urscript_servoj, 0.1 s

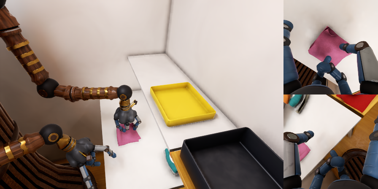R joints -16 -39 -6 125 -24 -59 -141, 368 -190 876, 53 -11 -84, -82 17 -54, 75, tips 0 -85 179, 153 0 150, 0 10 179, 26 0 114. L joints -35 10 9 87 -1 -97 -160, 557 -7 849, 0 -1 -100, 100 -10 0, 43, tips 0 52 179, 139 0 161, 0 -10 179, 26 0 113. Torso joints 578. Camera 395 -660 1615, 30 75 -59, 94 -35 3
servoj([-0.2807, -0.6891, -0.1055, 2.1868, -0.4185, -1.0300, -2.4630]) # right
rq_move(157) # right
set_thumb([0.000, -0.085, 0.179]) # right
set_index([0.153, 0.000, 0.150]) # right
set_middle([0.000, 0.010, 0.179]) # right
set_ring([0.026, 0.000, 0.114]) # right
servoj([-0.6042, 0.1829, 0.1523, 1.5131, -0.0209, -1.6923, -2.7867]) # left
rq_move(199) # left
set_thumb([0.000, 0.052, 0.179]) # left
set_index([0.139, 0.000, 0.161]) # left
set_middle([0.000, -0.010, 0.179]) # left
set_ring([0.026, 0.000, 0.113]) # left
set_torso([0.578])

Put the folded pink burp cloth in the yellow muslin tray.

set_middle([0.000, 0.009, 0.178]) # right
set_ring([0.025, 0.000, 0.114]) # right
servoj([-0.6033, 0.1801, 0.1505, 1.4981, -0.0201, -1.6744, -2.7855]) # left
set_index([0.140, 0.000, 0.160]) # left
set_ring([0.025, 0.000, 0.113]) # left
